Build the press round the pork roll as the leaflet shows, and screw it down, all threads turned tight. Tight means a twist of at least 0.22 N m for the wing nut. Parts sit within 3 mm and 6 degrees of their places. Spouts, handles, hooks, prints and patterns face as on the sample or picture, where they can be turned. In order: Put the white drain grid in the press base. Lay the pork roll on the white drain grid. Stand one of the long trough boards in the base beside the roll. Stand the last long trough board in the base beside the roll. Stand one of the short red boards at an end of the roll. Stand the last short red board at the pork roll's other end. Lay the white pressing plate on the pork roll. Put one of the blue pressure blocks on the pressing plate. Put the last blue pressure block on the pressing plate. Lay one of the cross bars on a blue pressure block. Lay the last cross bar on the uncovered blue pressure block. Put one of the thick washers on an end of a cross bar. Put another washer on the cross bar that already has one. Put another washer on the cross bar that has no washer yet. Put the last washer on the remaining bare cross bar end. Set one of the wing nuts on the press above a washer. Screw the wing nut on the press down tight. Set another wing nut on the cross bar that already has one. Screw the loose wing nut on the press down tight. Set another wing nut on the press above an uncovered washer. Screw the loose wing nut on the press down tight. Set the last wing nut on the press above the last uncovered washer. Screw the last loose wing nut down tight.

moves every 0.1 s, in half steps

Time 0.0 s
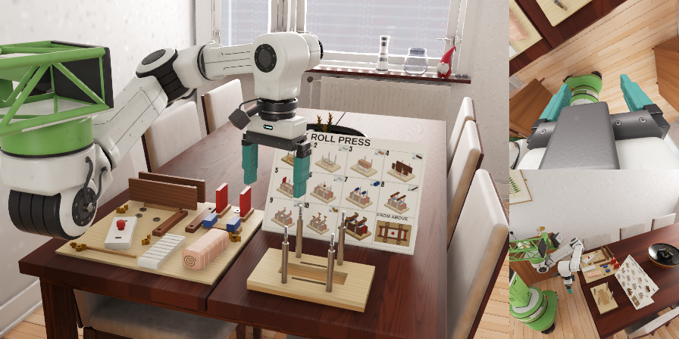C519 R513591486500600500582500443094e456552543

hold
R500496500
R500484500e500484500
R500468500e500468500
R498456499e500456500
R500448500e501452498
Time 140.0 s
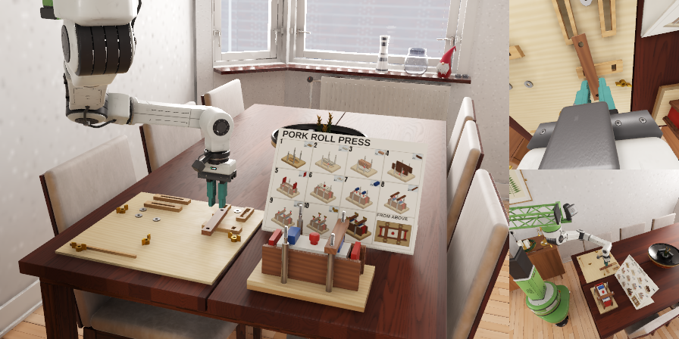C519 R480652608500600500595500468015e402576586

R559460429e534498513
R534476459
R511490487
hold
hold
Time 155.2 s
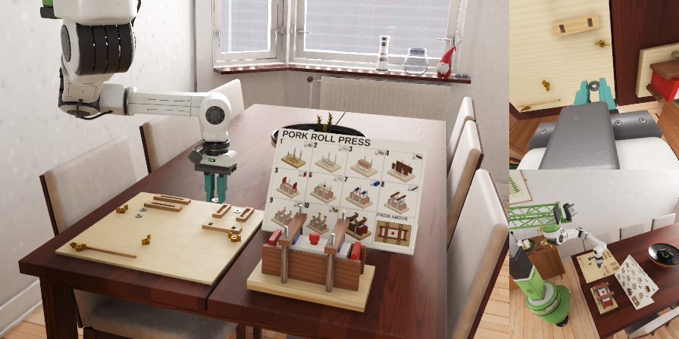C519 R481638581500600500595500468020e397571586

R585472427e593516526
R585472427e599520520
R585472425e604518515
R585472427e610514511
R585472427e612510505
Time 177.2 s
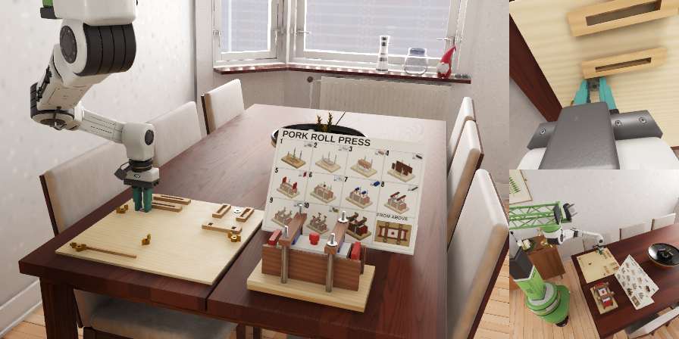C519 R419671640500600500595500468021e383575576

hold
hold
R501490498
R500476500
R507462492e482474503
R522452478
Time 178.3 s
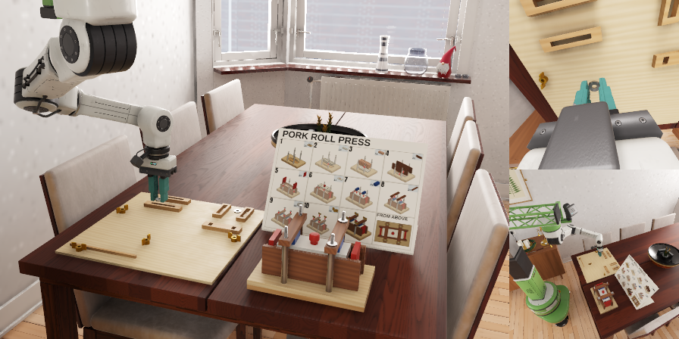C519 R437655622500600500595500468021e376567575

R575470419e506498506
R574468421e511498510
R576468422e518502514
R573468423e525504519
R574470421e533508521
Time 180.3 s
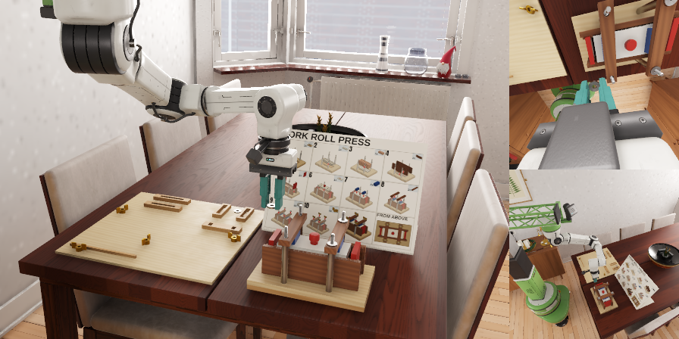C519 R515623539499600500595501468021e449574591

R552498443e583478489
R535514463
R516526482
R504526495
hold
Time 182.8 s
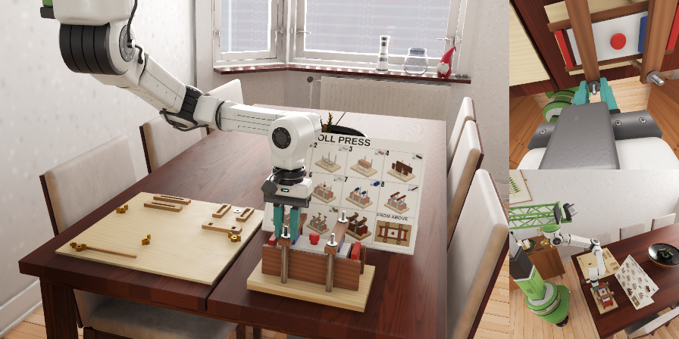C519 R522638533500600500595500468029e459577586

hold
hold
R500492500
R500480500
R499460502500502500500
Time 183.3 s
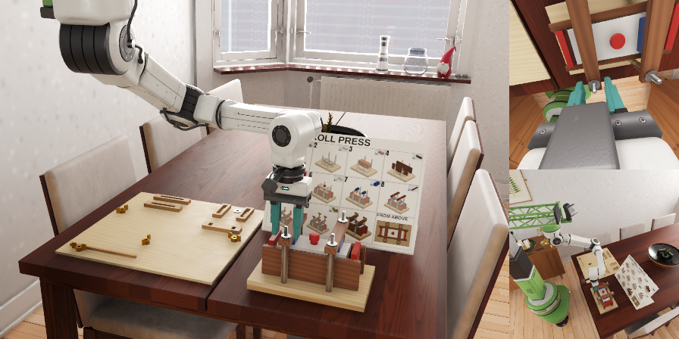C519 R522636533500600500595500468038e459577587

R496438505
R493434521500508500500
R488446544500518500500e477456531
R481468565500528500500
R477490579500534500500
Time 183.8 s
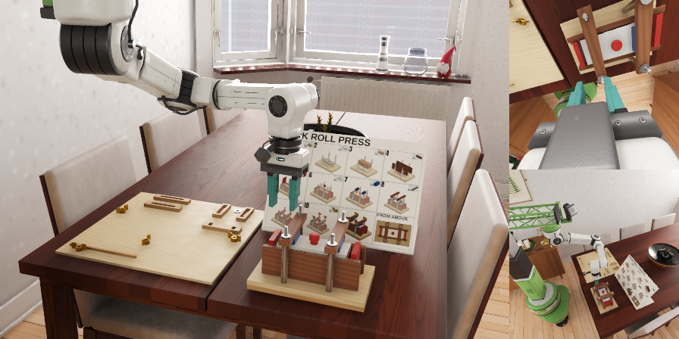C519 R519622541500600500590500457038e455568593

R476506587500536500500
R475516591500536500500
R473522590500538500500e436476517
R475526589500538500500e443476513
R475528589502538501500
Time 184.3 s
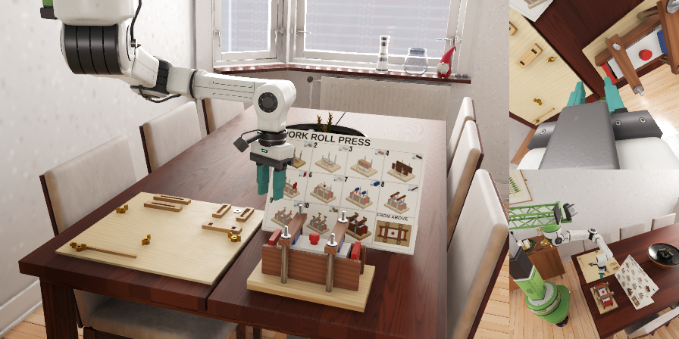C519 R513627565500600500571500429038e437562598

R475528589502538501500
R475528589500538500500
R475526591500538500500
R473526590500538500500
R473526588500538500500e472488501
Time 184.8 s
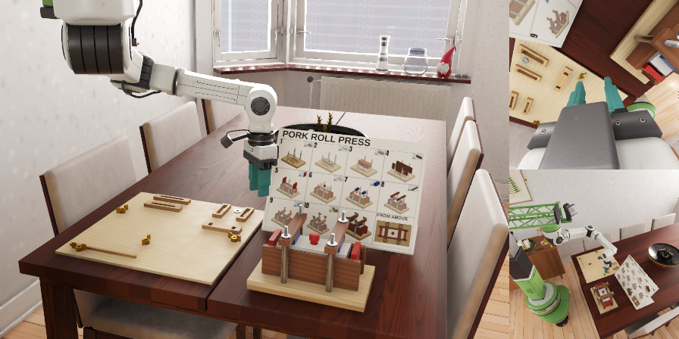C519 R507633586500600500546500411038e426559599

R475528589501538498500e479488501
R475528589503538499500
R475526589502538501500
R475526589500538500500
R475528589500538500500
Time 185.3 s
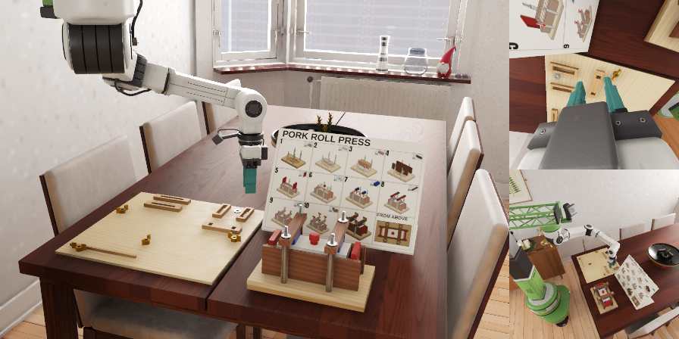C519 R499641612500600500509500400038e422558599

R475528591502538501500
R475528589503538499500
R476530587501538498500
R477536579500534500500e524512497
R481542563500528500500
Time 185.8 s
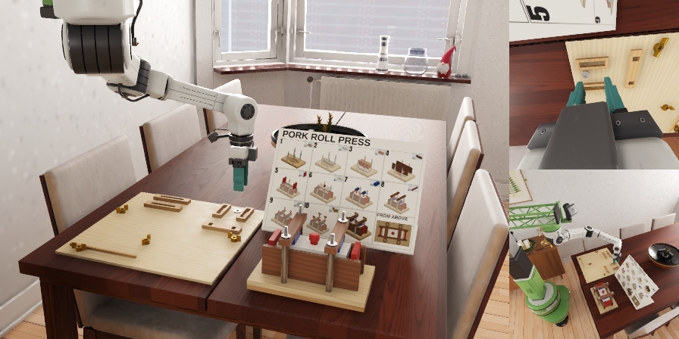C519 R493650635500600499476499403038e425562598

R488544542502518501500
R496542520502508501500
R501530504
hold
R500500500
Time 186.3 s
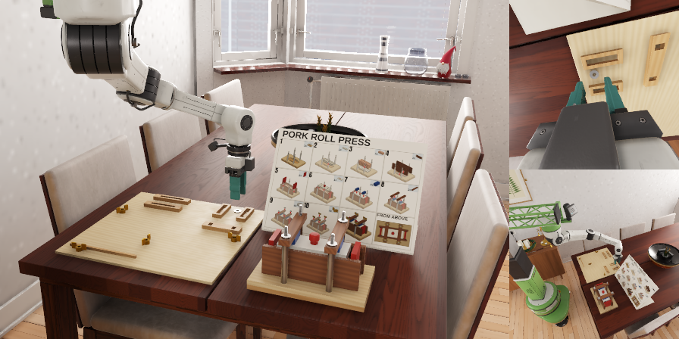C519 R491659641500600500468500405038e430566596

hold
hold
hold
R500512500
R498526499
R498542499
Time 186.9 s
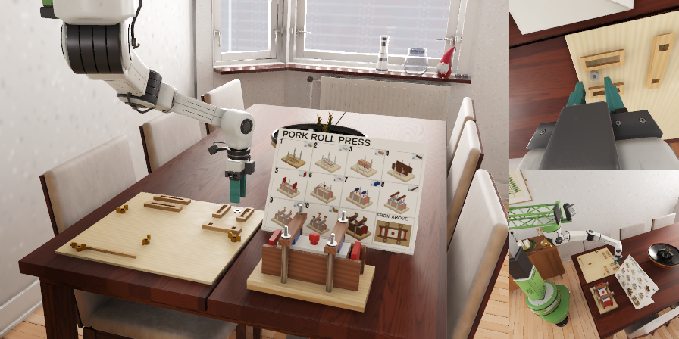C519 R491662641500600500469500405038e431568596

R500550500
R500546500
R500534500
R498518499
hold
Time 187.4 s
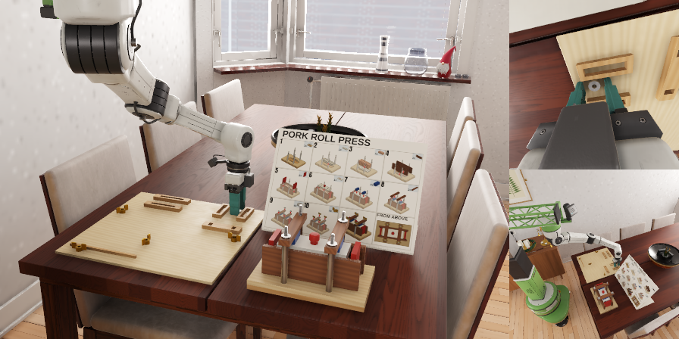C519 R491671641500600500469500405038e436574593

hold
hold
hold
R500498500502500501462
hold
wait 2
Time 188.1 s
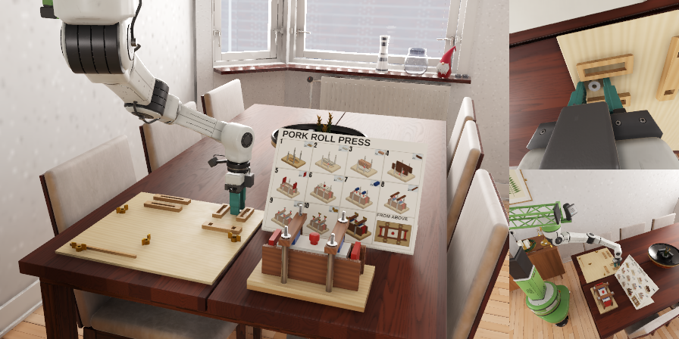C519 R491671641499600501469501405035e436574593

hold
hold
hold
hold
R500492500
R500476500
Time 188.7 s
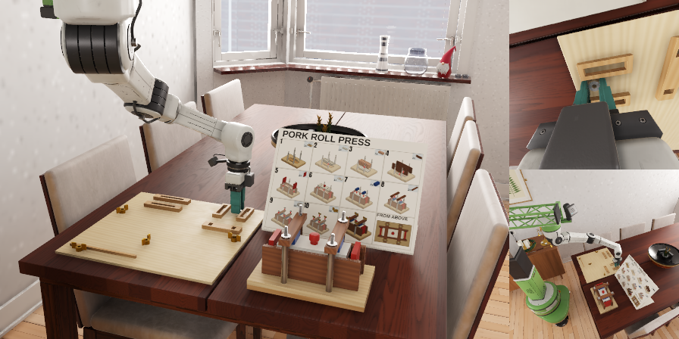C519 R491671641499600501469501405021e436573593

R501454490e472470516
R505434470e457454522
R510426444498500499500
R515430421
R522440406
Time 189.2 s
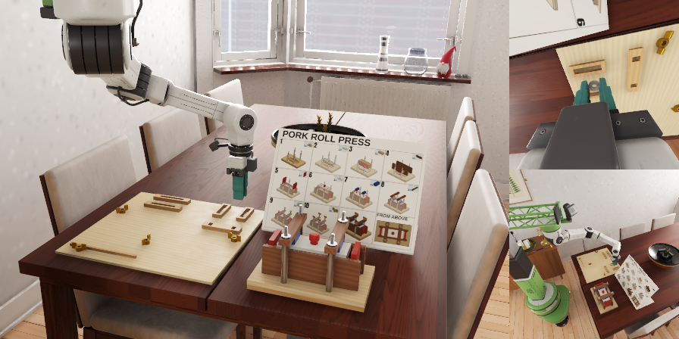C519 R494654628500600501469501405021e425564597

R529448398
R533452397e498476508
R537452399e510474509
R543452400e520478509
R547454402e531484508
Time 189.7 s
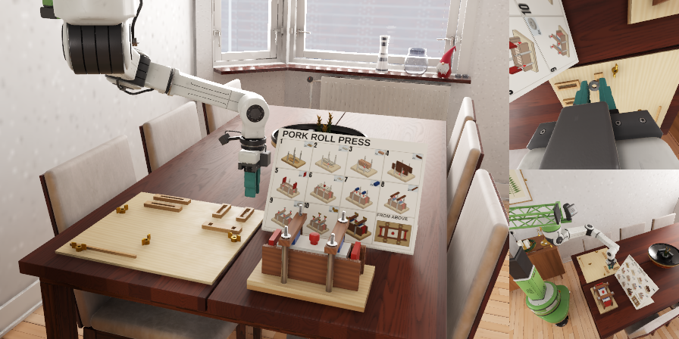C519 R502642604500600501469501405021e424557599

R550452405e540486507
R553454408e553488505
R558452412e562486503
R562454413e573486501
R565454416e579488496
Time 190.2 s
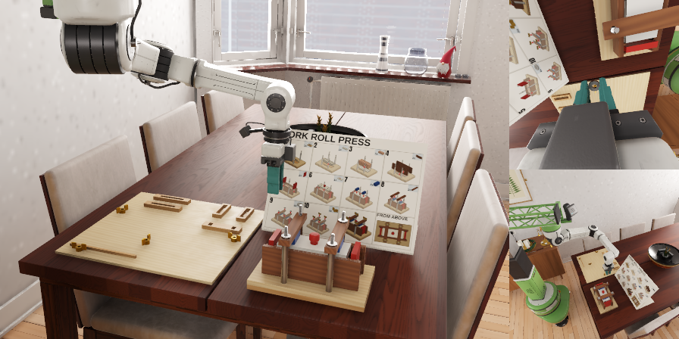C519 R518629578500600501469500405021e439553600

R566458419e583490491
R563468430e580490488
R552488443
R537506464
R518524483
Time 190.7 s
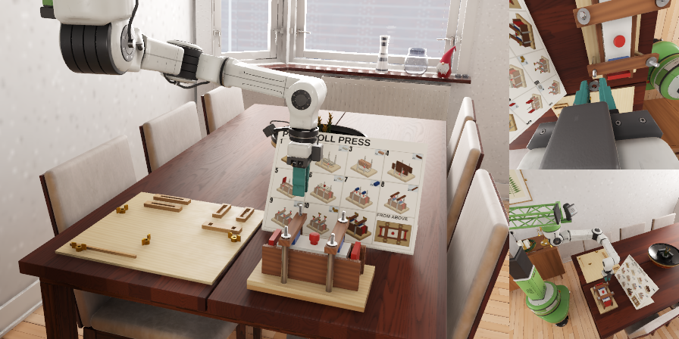C519 R532625563500600500469500405021e457552597

R506524494
R501514498
hold
hold
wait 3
R500508500
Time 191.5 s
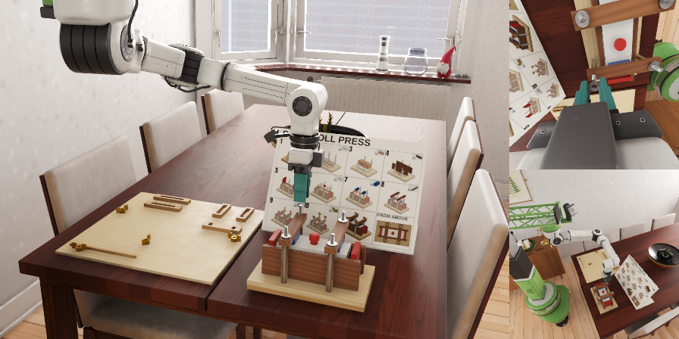C519 R532628563500600500469500405021e458554596

R500518500
R498526499
R498528499
R500530500
R500530500
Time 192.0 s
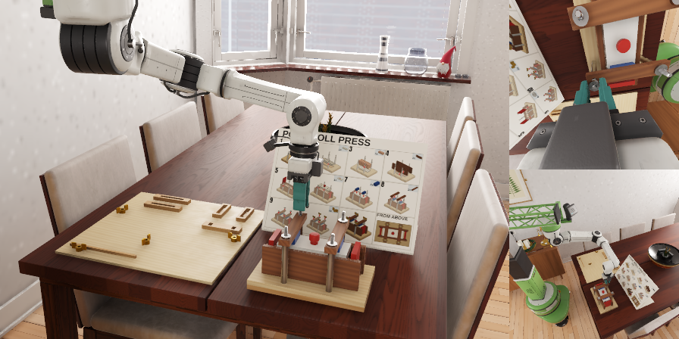C519 R532634563500600500469500405021e458558595

R500524500
R500514500
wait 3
R500500500
R500500500500500500535
hold
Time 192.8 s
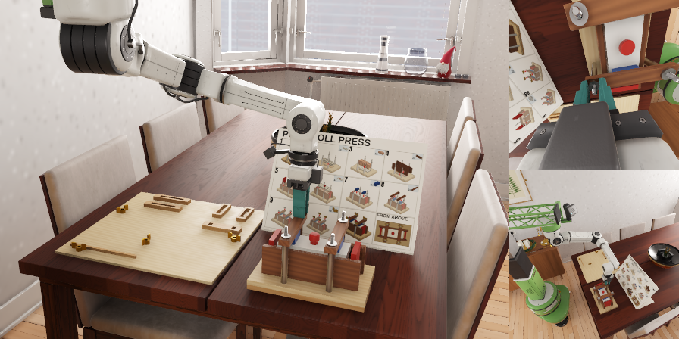C519 R532638563500600500468500405021e458560595

hold
hold
hold
hold
hold
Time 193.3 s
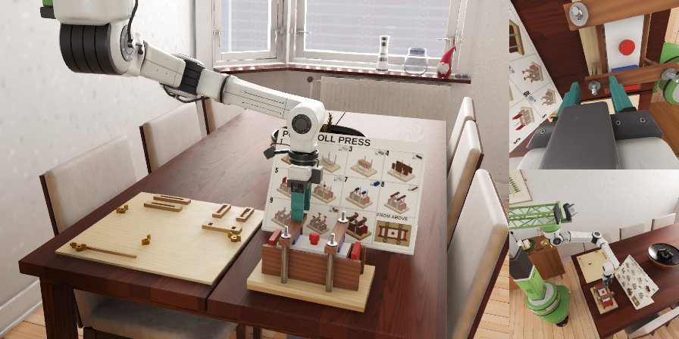C519 R532638563500600500468500405055e458560595

hold
R501496498
R501486498e503484505
R500470500
R497448503500498500500
R490436505500492500500
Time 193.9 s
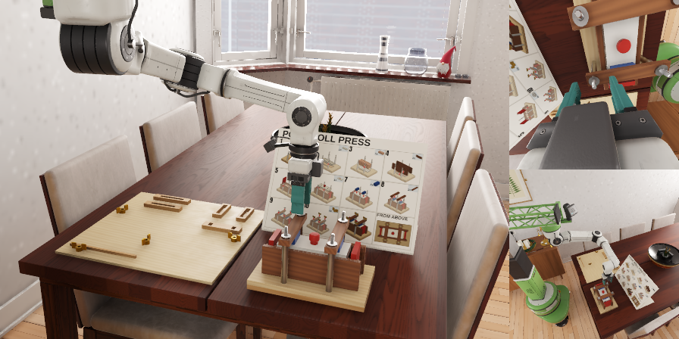C519 R532632563500600500469500405056e458556596

R475448517500478500500
R459472529500464500500
R440502542500448500500e431504513
R430526549500436500500e417518509
R424544553500430500500e409530502
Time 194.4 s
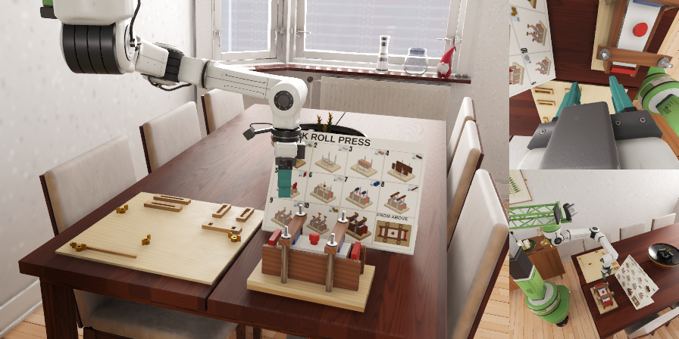C519 R520627572500600501506501400056e443555599

R423552555500430500500e410538494
R424558553500430500500e411538488
R426560552498432499500e418540482
R428560552500434500500e419538478
R431560549500438500500e428538475
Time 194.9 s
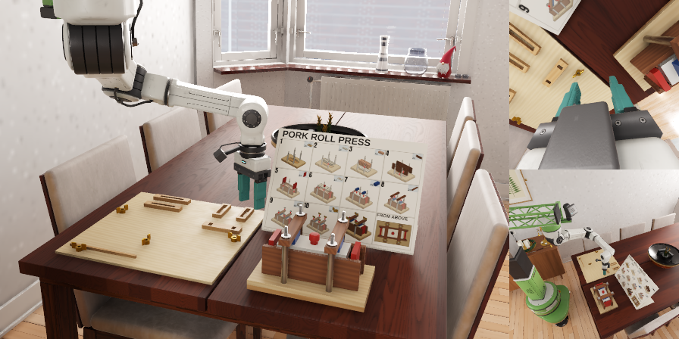C519 R500642586500600500564500423056e420565596

R443560538500450500500
R459558529500462500500
R478550516500480500500
R492540506
R500520500
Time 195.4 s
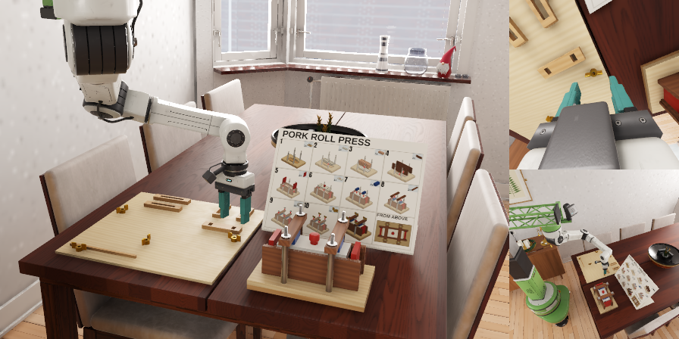C519 R491656592500600500583499445056e411574590

R501506498
hold
hold
hold
R500512500
R500526500
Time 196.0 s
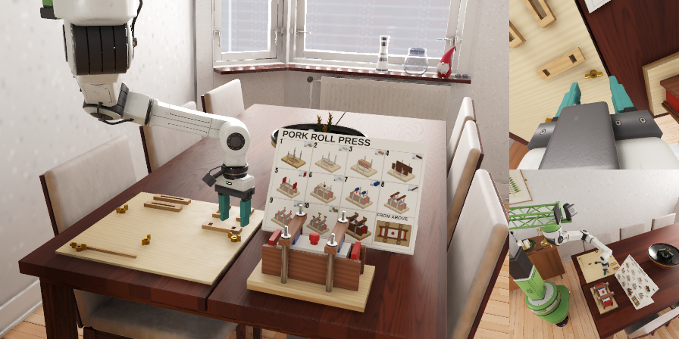C519 R491658592500600500583500444056e412575590

R500542500
R498548499e513518492
R501544498
R500534500
R500518500
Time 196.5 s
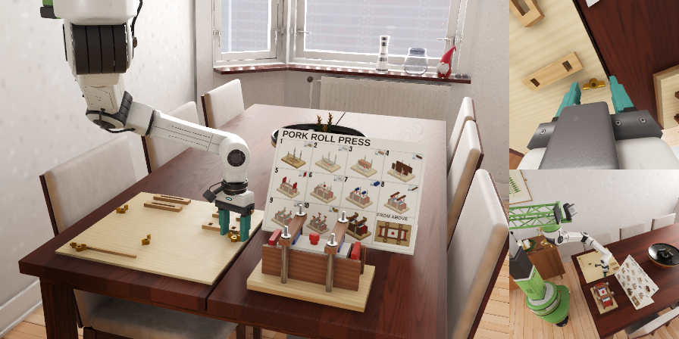C519 R491669592500600500583499444056e414579588

hold
R500498500
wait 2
R500500500499500502460
R500500500499500502460
R500500500500500500460
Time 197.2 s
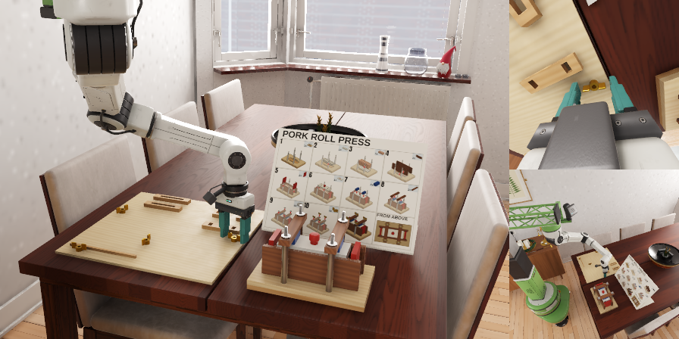C519 R491670592500600500583500444056e414580588

hold
R500498500500500500460
R500498500500500500460
R500498500500500500490
R500500500500500500490
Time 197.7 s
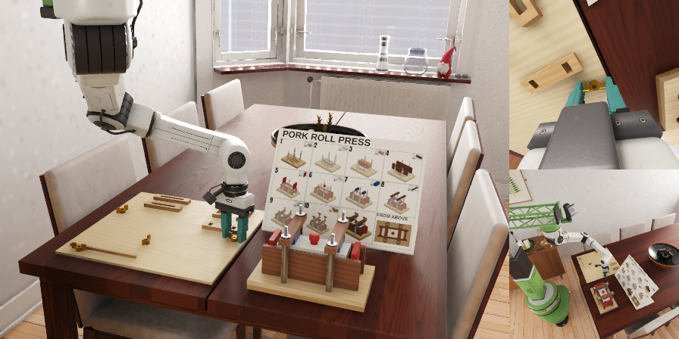C519 R491670592500600500583500444041e414580588

R501492498500500500490
R501478498
R501454496
R502430492500498500500
R507412477500496500500e493460521
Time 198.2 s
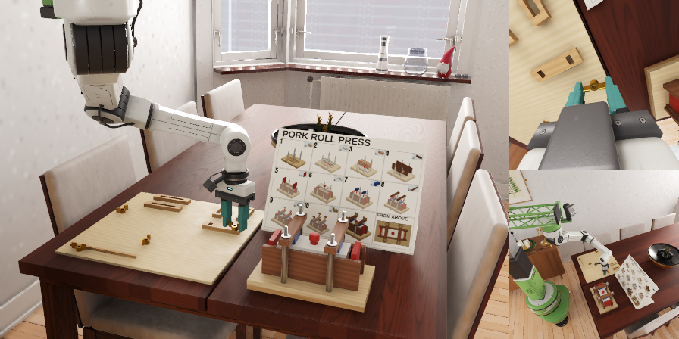C519 R491658591500600500584500445041e412576589

R515406461500494500500
R524410445500492500500
R532418433499488502500
R537430424499486502500
R544440417500486500500e558498510
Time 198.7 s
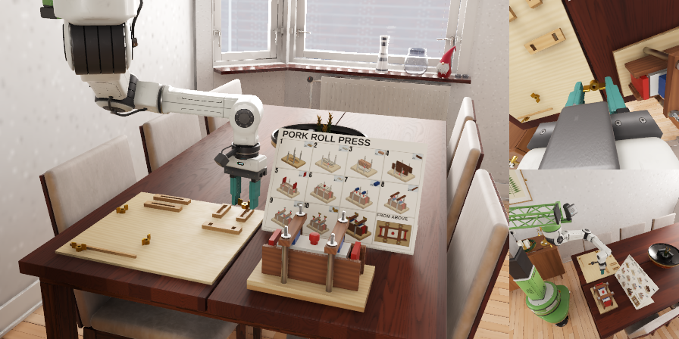C519 R499637574500600500589500454041e418570593

R549448415500486500500e569502508
R553454414500484500500e582508501
R558462412498482499500e592514494
R564466414500482500500e600514490
R569470417500484500500e607512482
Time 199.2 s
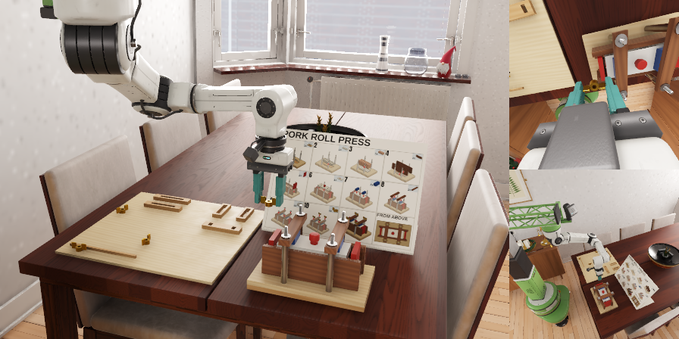C519 R512627554500600500594500466041e440572593

R572470420500484500500e609506476
R575470424500482500500e608502472
R579472425501482498500e609494468
R582476430501484498500e609470470
R582482434498484499500e604466464
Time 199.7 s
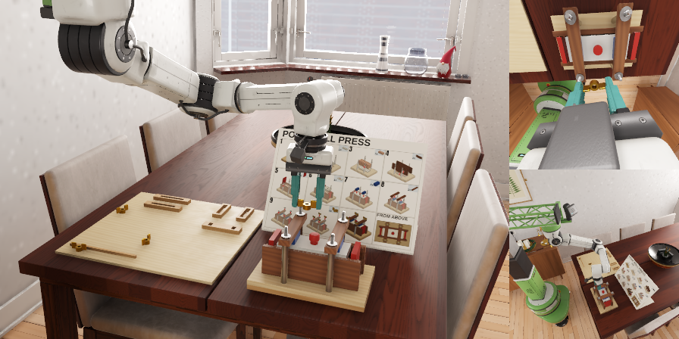C519 R533620534500600501598501481041e469570586

R577496443498484499500e584482460
R560518457501488498500
R540532475501494498500
R518538489
R505528497
